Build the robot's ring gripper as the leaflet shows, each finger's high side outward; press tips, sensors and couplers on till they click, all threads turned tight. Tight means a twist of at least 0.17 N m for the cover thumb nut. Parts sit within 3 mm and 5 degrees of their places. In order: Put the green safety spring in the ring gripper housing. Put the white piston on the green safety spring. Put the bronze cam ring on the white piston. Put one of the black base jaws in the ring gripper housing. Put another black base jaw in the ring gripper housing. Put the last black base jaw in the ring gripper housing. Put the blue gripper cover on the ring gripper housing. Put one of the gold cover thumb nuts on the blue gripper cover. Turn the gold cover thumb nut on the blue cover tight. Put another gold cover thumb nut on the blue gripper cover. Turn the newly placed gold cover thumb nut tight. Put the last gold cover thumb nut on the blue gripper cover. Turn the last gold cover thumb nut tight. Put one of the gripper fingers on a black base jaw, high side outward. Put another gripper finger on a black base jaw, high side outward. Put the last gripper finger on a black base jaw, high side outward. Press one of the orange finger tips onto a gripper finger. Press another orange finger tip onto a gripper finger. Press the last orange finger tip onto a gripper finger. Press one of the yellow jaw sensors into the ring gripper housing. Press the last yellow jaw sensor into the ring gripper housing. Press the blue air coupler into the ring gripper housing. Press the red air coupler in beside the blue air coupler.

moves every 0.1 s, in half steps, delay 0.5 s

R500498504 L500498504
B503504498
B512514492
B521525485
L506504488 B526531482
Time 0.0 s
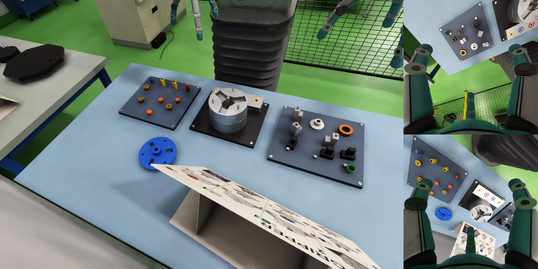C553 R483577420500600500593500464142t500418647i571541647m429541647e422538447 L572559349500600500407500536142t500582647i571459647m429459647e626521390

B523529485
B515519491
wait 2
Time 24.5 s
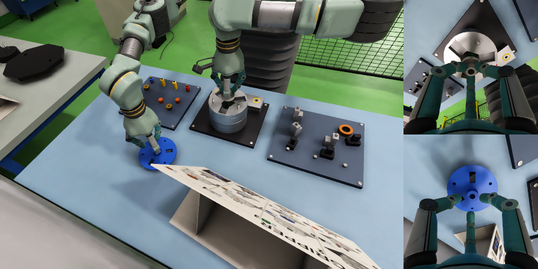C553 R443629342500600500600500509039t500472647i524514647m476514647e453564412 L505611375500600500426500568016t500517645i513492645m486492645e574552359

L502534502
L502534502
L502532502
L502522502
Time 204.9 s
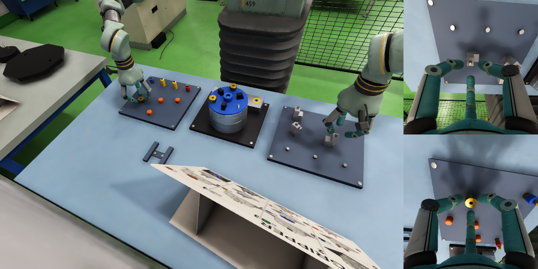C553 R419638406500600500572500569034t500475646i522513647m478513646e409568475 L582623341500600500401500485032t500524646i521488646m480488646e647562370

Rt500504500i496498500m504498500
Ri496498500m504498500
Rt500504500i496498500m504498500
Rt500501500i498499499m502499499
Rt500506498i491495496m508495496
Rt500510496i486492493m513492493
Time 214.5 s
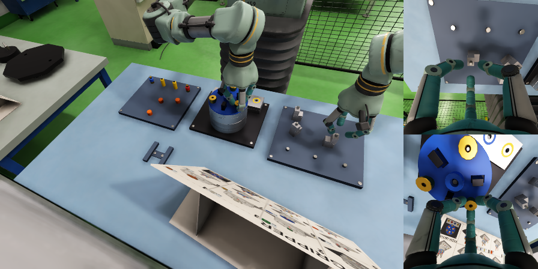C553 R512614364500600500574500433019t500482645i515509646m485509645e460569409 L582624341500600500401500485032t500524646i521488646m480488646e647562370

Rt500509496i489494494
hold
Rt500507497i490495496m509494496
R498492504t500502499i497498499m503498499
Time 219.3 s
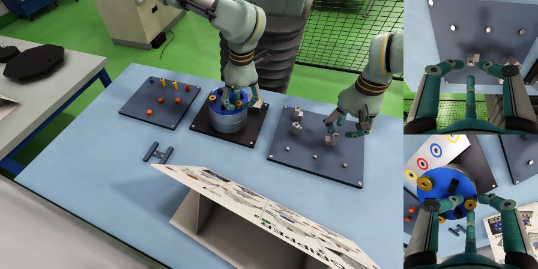C553 R512613364500600500506500400032t500476646i521512646m479512646e461539411 L582624341500600500401500485032t500524646i521488646m480488646e647562370

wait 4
R498500502t500504500i497498500m503498500
R498504502i496498500m504498500
Rt500505500i496498500m504498500
R498502504500502500500t500501500i500499500m501500500
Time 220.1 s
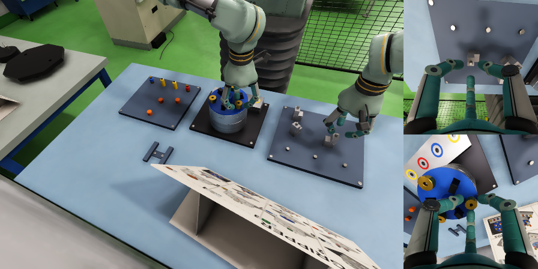C553 R512613365500600500506500400032t500476646i521512646m479512646e461539411 L582624341500600500401500485032t500524646i521488646m480488646e647562370

R498500504500516500500t500506497i492495496m508495496
R498498504500536500500t500512494i484490491m516491491
R498498504500572500500t500509496i487493493m511493494
R500496504500604500500t500511495i484491491m513492492
R500496504500628500500t500513493i481490489m516490490e498520496
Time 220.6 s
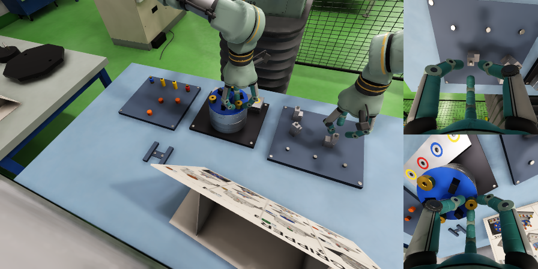C553 R512614364500600500505500400024t500481646i518511647m483510646e461539411 L582624341500600500401500485032t500524646i521488646m480488646e647562370

R500496504500640500500t500515493i479489488m517489489
R498496502498646500500t500516492i478488487m519488488
R498496502498648500500t500518490i476486484m521487485
R498496502498648500500t500520489i473485482m524486483
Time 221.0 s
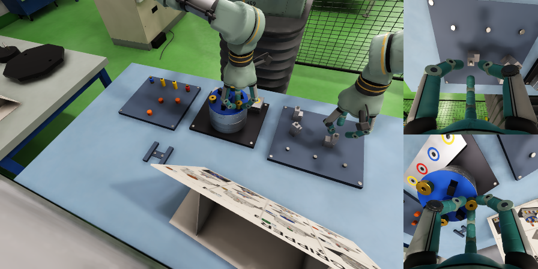C553 R512614365500600500476500403019t500482645i517509645m486509645e461540411 L582624341500600500401500485032t500524646i521488646m480488646e647562370

R498496502500648500500t500522488i472484481m525486482
R498496502500648500500e498526496
R498496502500648500500
R498496502498648500500
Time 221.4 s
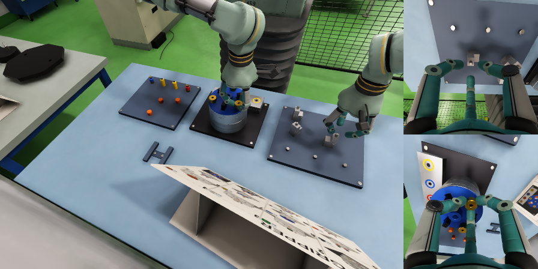C553 R512614365500600500416500446018t500483645i516509645m486508645e460543411 L582624341500600500401500485032t500524646i521488646m480488646e647562370

R498496502498648500500
R498496502500648500500
R496496502500648500500t500521488i474484481
R496496502500648500500e500532496
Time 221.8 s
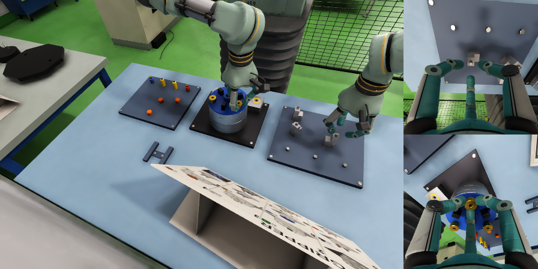C553 R512614365500600500402500521018t500483645i515509645m486508645e459546410 L583624341500600500401500485032t500524646i521488646m480488646e647562370

R496496502500648500500
R496496502500648500500
R496496502500648500500
R496496502500648500500
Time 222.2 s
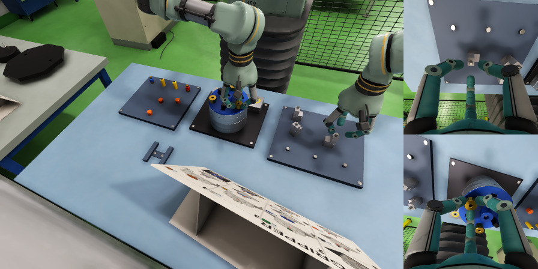C553 R512614365500600500437500578018t500483645i515509645m486508645e458550410 L583624341500600500401500485032t500524646i521488646m480488646e647562370

R496496504500648500500
R496494504500648500500
R496496504500648500500e506538496 Le496500498
R496494504500648500500
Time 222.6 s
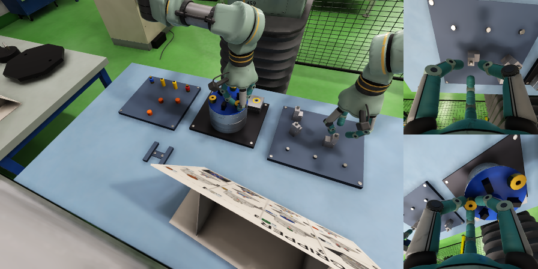C553 R513614364500600500520500598018t500483645i515509645m486508645e458555410 L583624341499600500401500485032t500524646i521488646m480488646e647562370

R496496504500648500500
R496494504500646500500
R496494504500646500500t500521488i474483480
R496494504500648500500
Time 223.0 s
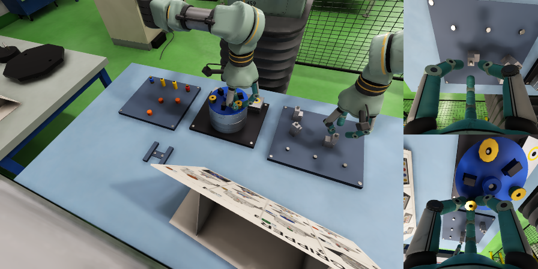C553 R512614364500600499583500555018t500483645i515509645m486508645e458559410 L583624341500600500401500485032t500524646i521488646m480488646e647562370

R498494506500644500500
R498494506500620500500
R498494506500590500500
R498494504500556500500
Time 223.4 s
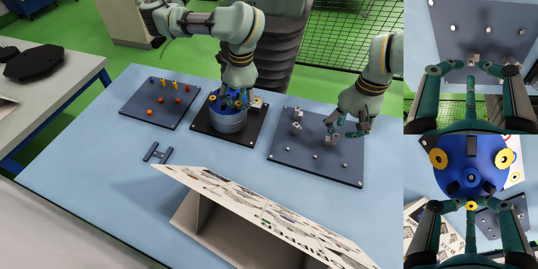C553 R512614364500600499600500490018t500483645i515509645m486508645e458565409 L582624341500600500401500485032t500524646i521488646m480488646e647562370

hold
hold
hold
hold
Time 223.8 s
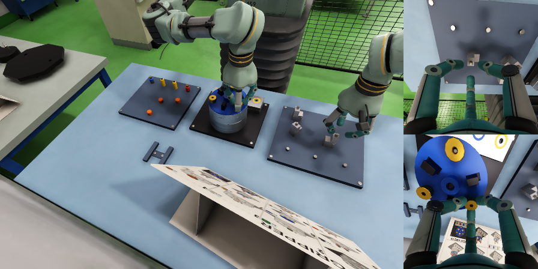C553 R512614364500600500565500424018t500483645i516509645m486509645e459570409 L582624341500600500401500485032t500524646i521488646m480488646e647562370

hold
R500490504t500511495i485491492m513492493
R500486504t500501500i499500500m501500500
R500484504t500499500i501501500m499501500
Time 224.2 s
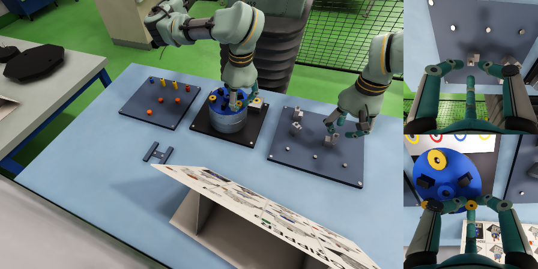C553 R512614364500600500554500416018t500483645i516509645m487509645e460571409 L582624341500600500401500485032t500524646i521488646m480488646e647562370

R500484504500496500500t500498499i502501499m498501499e506500498
R500488504500484500500i501500499e502498500
R500494504500464500500
R498498504500428500500t500498501m498501501
R498498504500394500500t500497502i501501501m496501502
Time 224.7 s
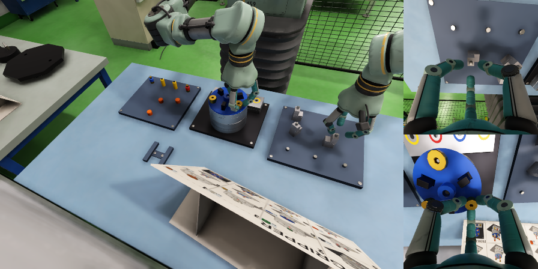C553 R512613364500600500554500416022t500482646i518510646m485510646e460570409 L582624341500600500401500485032t500524646i521488646m480488646e647562370

R498498504500370500500m496501502
R498498504500360500500t500498501i501501501m497501501
R498498504500356500500t500498500i501501500
R500496502500354500500
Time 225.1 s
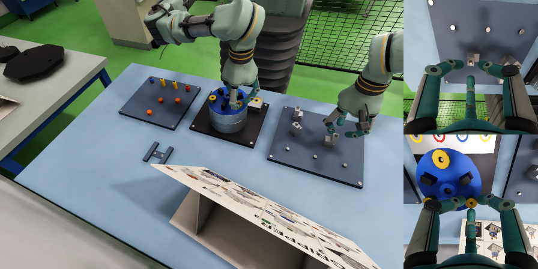C553 R512612365500600500563500422024t500480645i519510645m484510644e460569409 L582623341500600500401500485032t500524646i521488646m480488646e647562370

R500496502500352500500t500499500e500470500
R500496502500352500500
R498498504500352500500
R498498504500352500500
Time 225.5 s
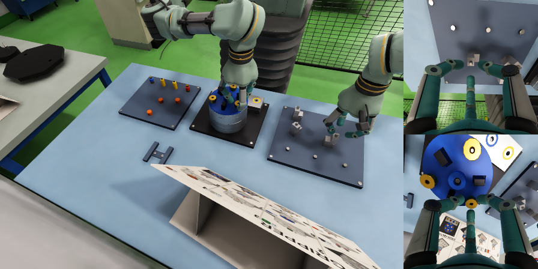C553 R512612365500600500597500477029t500477646i520511646m480511646e458563409 L582624341500600500401500485032t500524646i521488646m480488646e647562370

R498496504500352500500
R500498504500354500500
R500496502500354500500
R500498502500354500500
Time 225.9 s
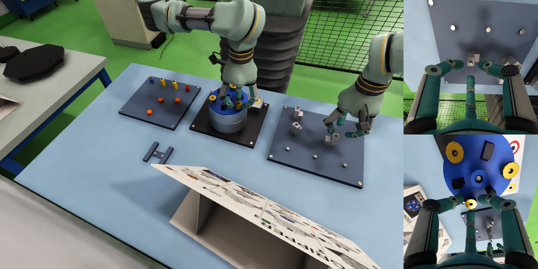C553 R512612364500600500580501561031t500476646i520512646m480512646e458558410 L582624341500600500401500485032t500524646i521488646m480488646e647562370

R498496502500352500500
R498498504500352500500e506478500
R498496504500352500500
R500498504500352498500
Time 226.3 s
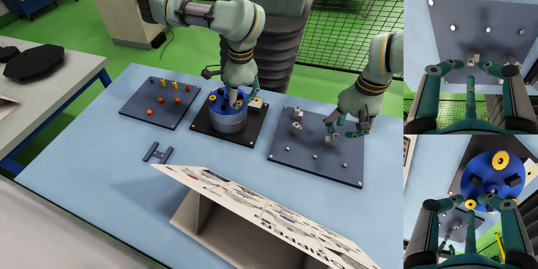C553 R512612365500600500514500599031t500476646i520512646m480512646e458552410 L582624341500600500401500485032t500524646i521488646m480488646e647562370

R498496502500352498500
R500498504500352500500
R498498504500352500500
R500496504500352500500
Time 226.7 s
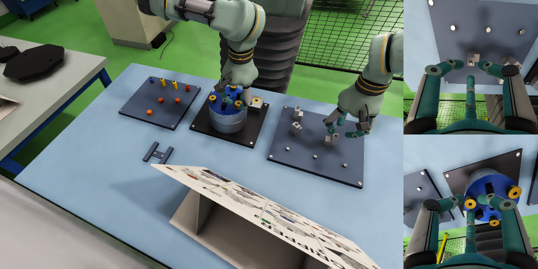C553 R512612365500600500440500580031t500476646i520512646m480512646e458548410 L582624341500600500401500485032t500524646i521488646m480488646e647562370

R498498502500352500500e506490500
R498496502500354500500
R498498502500354500500
R498498504500352500500
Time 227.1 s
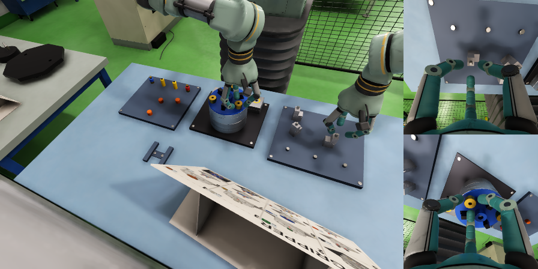C553 R512612365500600500401500514031t500476646i520512646m480512646e459544411 L582624341500600500401500485032t500524646i521488646m480488646e647562370

R500498504500352500500
R500498504500356500500
R500500504500380500500
R498506504500410500500
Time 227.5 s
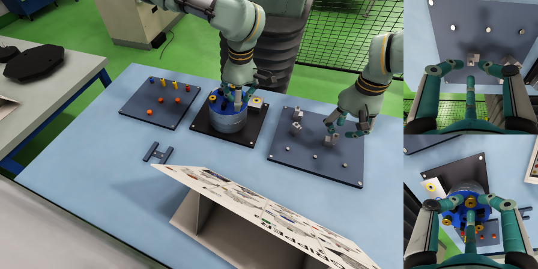C553 R512612364500600500420500440031t500476646i520512646m480512646e460542411 L582624341500600500401500485032t500524646i521488646m480488646e647562370

R498506502500444500500
R498502502
hold
hold
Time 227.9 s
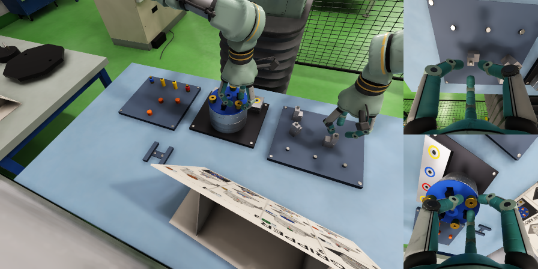C553 R512612365500600500475500403031t500476646i520512646m480512646e461539411 L582624341500600500401500485032t500524646i521488646m480488646e647562370

hold
hold
R500500504t500504500i497498500m503498500
R500504504m504498500
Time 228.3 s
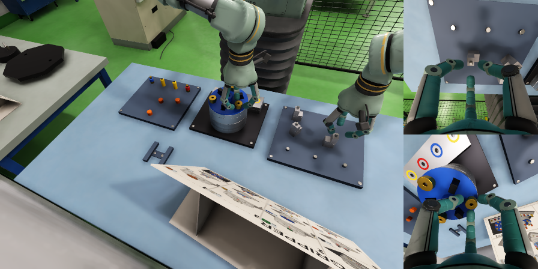C553 R512613364500600500506500400031t500476646i520512646m480512646e461539411 L582624341500600500401500485032t500524646i521488646m480488646e647562370

Rt500505500i496498500m504498500
R500502504500502500500t500502500i499499500m501499500
R500500502500516500500t500506498i492496497m508496497
R498498502500536500500t500512494i484491491m516491491
R498498502500572498500
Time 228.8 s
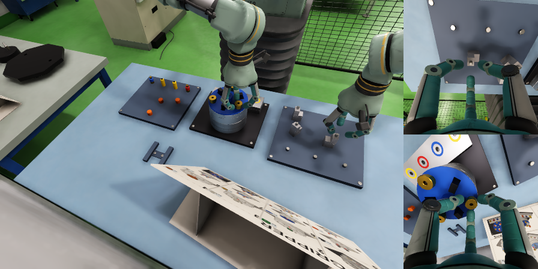C553 R512613365500600500507500400026t500479646i519511646m482510647e461539411 L582624341500600500401500485032t500524646i521488646m480488646e647562370

R498498504500606498500t500512494i484491491m516490491
R498496504498630500500i483492491e496522496
R500496504500642500500t500513493i482492490m516490490
R500496502500646500500t500514493i480491489m517489489
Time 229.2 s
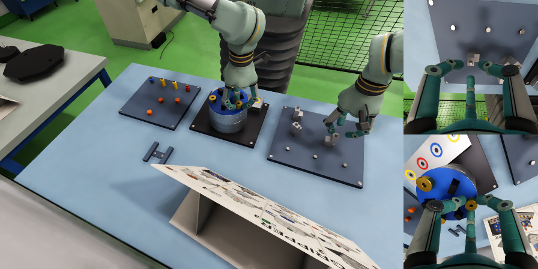C553 R512614364499600500497500400019t500483646i516509646m485509646e461540411 L582624341500600500401500485032t500524646i521488646m480488646e647562370

R498496502500648500500t500516492i478490487m520488487
R498496502500648500500t500518491i476488485m522486485
R498496502500648500500i476489485
R498496502498648500500m522487485
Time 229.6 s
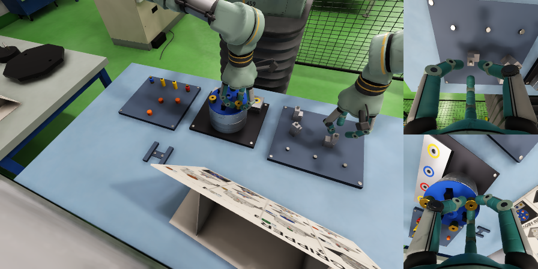C553 R512614365500600500436500423019t500483645i517508645m486509645e460542411 L582624341500600500401500485032t500524646i521488646m480488646e647562370

R498496502498648500500t500517491i477489486
R498496502500648500500
R498496502500648500500e498530496
R498496502500648500500i478490487m522488486
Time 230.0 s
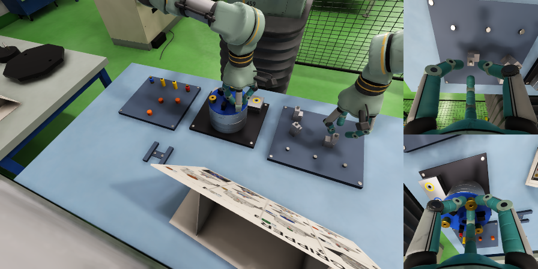C553 R512614365500600500402500481018t500483645i516508645m485508645e459545411 L583624341500600500401500485032t500524646i521488646m480488646e647562370

R498496502500648500500
R496496504500648500500
R496496504500648500500
R496496504500648500500
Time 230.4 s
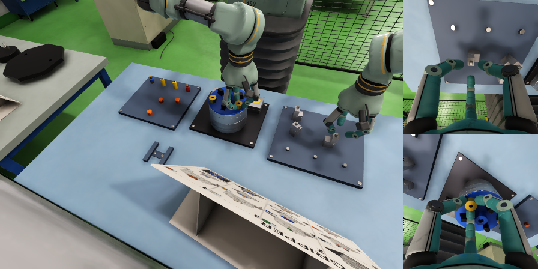C553 R512614365501600500423501564018t500483645i516508645m485508645e458548410 L583624341500600500401500485032t500524646i521488646m480488646e647562370

R496496504500648500500
R496496504500648500500e504532496
R498496504500648500500
R498496504500648500500
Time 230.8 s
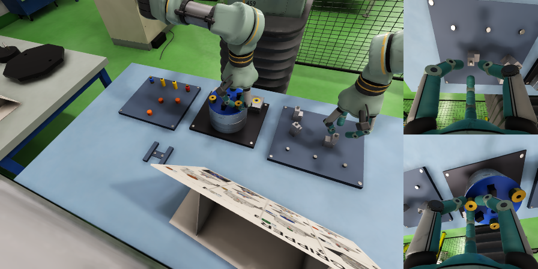C553 R512614364501600500480501598019t500483645i516508645m485508646e458553410 L583624341500600500401500485032t500524646i521488646m480488646e647562370

R498494504500648500500
R498494504500648500500
R498494504500648500500e510538496
R498496504500648500500
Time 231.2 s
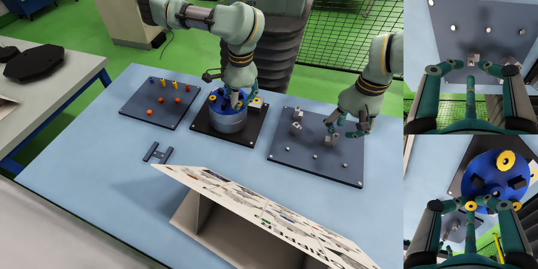C553 R512614364500600499555501583018t500483645i516509645m485508646e457557410 L583624341500600500401500485032t500524646i521488646m480488646e647562370

R498496504500648498500t500515492i478490487m521488486
R498494504500648498500
R498494504500644500500
R500494504500620500500
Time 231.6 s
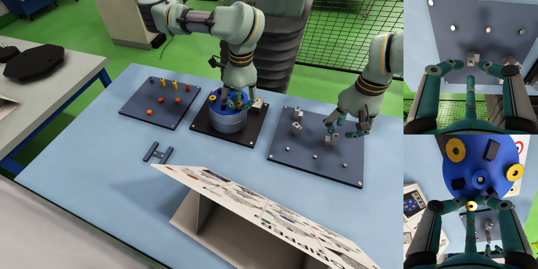C553 R512614364500600499599500510018t500483645i516509645m485509646e458562410 L582624341500600500401500485032t500524646i521488646m480488646e647562370

R500496504500592500500
R500494504500556500500
Rt500514492m520488487
hold
